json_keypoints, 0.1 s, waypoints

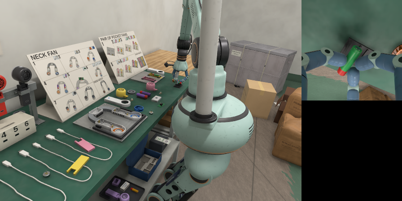R 226 -386 828, 0 0 -100, 7 -100 0, 13, tips 0 -17 132, 9 9 129, -10 9 130. Base. Camera -217 847 1315, 41 -80 -44, -87 -49 8
{"arm": {"points": [226.4, -385.2, 948.1, 225.3, -369.5, 828.1, 227.6, -402.1, 828.2], "thumb": [0.0, -16.8, 132.4], "index": [9.5, 8.6, 129.2], "middle": [-10.1, 8.7, 130.0]}, "base": [0.0, 0.0, 0.000]}

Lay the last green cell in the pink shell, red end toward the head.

{"arm": {"points": [226.4, -385.0, 963.1, 225.7, -375.5, 843.1, 227.3, -396.0, 843.2], "thumb": [0.0, -11.0, 129.4], "index": [7.6, 4.9, 127.3], "middle": [-7.1, 4.6, 127.9]}, "base": [0.4, 0.4, 0.000]}
